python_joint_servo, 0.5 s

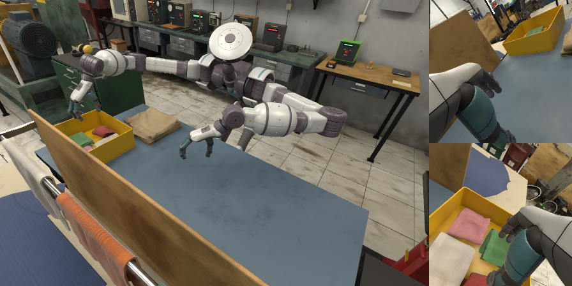R joints 132 59 -80 87 76 -78 32, 864 -411 195, -9 1 -100, 99 -6 -9, 79, tips 21 8 153, 30 108 155, 6 108 154. L joints 140 68 -95 118 88 -48 14, 718 209 160, 13 -12 -99, -76 63 -17, 93, tips 21 -1 153, 30 -114 155, 5 -114 155. Torso joints 267. Base. Camera 1314 715 825, -65 -45 -61, -60 80 5
right.servo_j([2.312, 1.028, -1.390, 1.520, 1.326, -1.357, 0.555])
right.gripper.move(0.079)
right.move_thumb(0.021, 0.008, 0.153)
right.move_index(0.030, 0.108, 0.155)
right.move_middle(0.006, 0.108, 0.154)
left.servo_j([2.443, 1.186, -1.650, 2.068, 1.536, -0.845, 0.252])
left.gripper.move(0.093)
left.move_thumb(0.021, -0.001, 0.153)
left.move_index(0.030, -0.114, 0.155)
left.move_middle(0.005, -0.114, 0.155)
torso.move(0.267)
base.move(0.000, 0.000, 0.000)

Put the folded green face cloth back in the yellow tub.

right.servo_j([2.317, 1.067, -1.373, 1.630, 1.322, -1.407, 0.636])
right.gripper.move(0.092)
right.move_thumb(0.021, 0.002, 0.153)
right.move_index(0.030, 0.115, 0.155)
right.move_middle(0.006, 0.114, 0.154)
left.servo_j([2.443, 1.186, -1.650, 2.067, 1.535, -0.845, 0.253])
left.gripper.move(0.092)
left.move_thumb(0.021, -0.002, 0.153)
left.move_index(0.030, -0.115, 0.154)
